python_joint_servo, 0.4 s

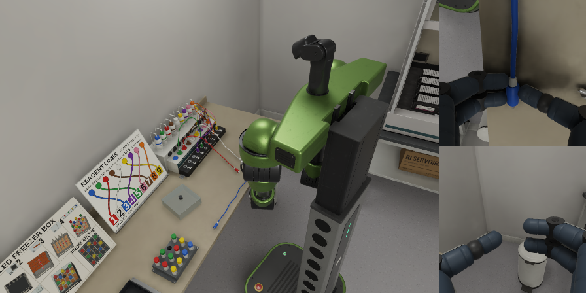R joints 75 -16 106 83 -58 3, 328 -639 930, 53 -84 -6, -84 -54 8, 22, tips 0 -20 130, 12 19 131, -12 19 131. L joints -57 17 81 -35 -77 -107, 423 -204 800, 3 -12 -99, 98 20 0, 9, tips 0 14 128, 12 -12 129, -12 -12 131. Torso joints 617. Base. Camera -358 844 2121, 53 -53 -67, -75 -66 -7
right.servo_j([1.316, -0.279, 1.850, 1.453, -1.010, 0.044])
right.gripper.move(0.022)
right.move_thumb(0.000, -0.020, 0.130)
right.move_index(0.012, 0.019, 0.131)
right.move_middle(-0.012, 0.019, 0.131)
left.servo_j([-0.992, 0.298, 1.413, -0.614, -1.350, -1.876])
left.gripper.move(0.009)
left.move_thumb(0.000, 0.014, 0.128)
left.move_index(0.012, -0.012, 0.129)
left.move_middle(-0.012, -0.012, 0.131)
torso.move(0.617)
base.move(0.000, 0.000, 0.000)

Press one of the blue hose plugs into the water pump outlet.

right.servo_j([1.314, -0.278, 1.852, 1.451, -1.010, 0.046])
left.servo_j([-0.992, 0.295, 1.402, -0.609, -1.342, -1.871])
left.gripper.move(0.000)
left.move_thumb(0.000, -0.001, 0.118)
left.move_index(0.012, -0.001, 0.124)
left.move_middle(-0.012, 0.001, 0.123)
